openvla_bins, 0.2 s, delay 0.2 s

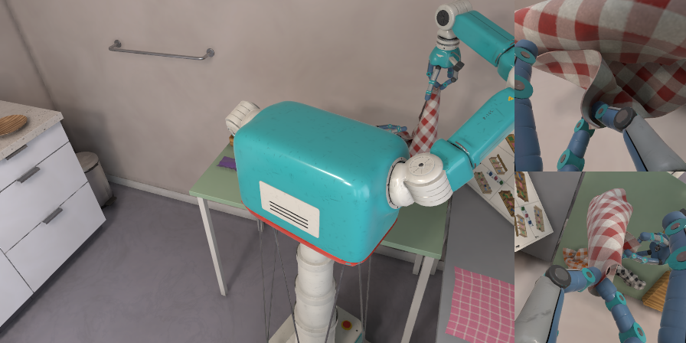R 550 -259 1184, 13 74 66, -73 -38 57, 0, tips 0 -8 121, 75 0 122, 0 3 119, -75 0 122. L 502 -134 1364, 96 -19 -23, 16 98 -13, 0, tips 0 -2 122, 75 0 122, 0 -8 126, -75 0 121. Base. Camera 1095, -9 -78 -62

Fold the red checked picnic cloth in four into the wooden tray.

131 135 132 128 111 111 0 128 128 128 128 128 128 128 128 128 128 128 128 122 124 128 121 120 140 1 128 128 128 128 128 128 128 128 128 128 128 128 128 128 128
